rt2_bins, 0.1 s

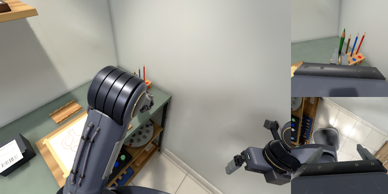R 241 -271 165, 0 0 -100, 0 -100 0, 110. L 618 212 145, 84 49 -25, 50 -86 -1, 6. Base. Camera 51 15 627, 69 14 -71, 20 -98 0

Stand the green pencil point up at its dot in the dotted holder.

0 128 128 128 128 128 128 0 129 129 125 128 128 128 243 128 128 128
